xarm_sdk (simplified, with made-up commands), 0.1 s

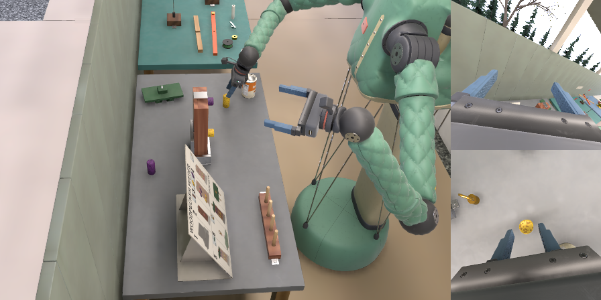R 646 -179 93, 37 -3 -93, -9 -100 0, 50. L 615 617 691, 89 -45 -7, -43 -88 22, 110. Camera 856 1574 1527, -8 -69 -72, -100 8 4
right.set_servo_cartesian([646.2, -178.7, 92.6, -179.7, -21.5, -5.5])
right.set_gripper_position(386)
left.set_servo_cartesian([614.8, 616.8, 691.5, 107.7, -76.6, 45.9])
left.set_gripper_position(850)

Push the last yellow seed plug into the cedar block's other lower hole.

right.set_servo_cartesian([651.4, -180.0, 69.9, -179.8, -21.4, -5.0])
left.set_servo_cartesian([614.9, 616.8, 691.4, 107.8, -76.7, 45.9])
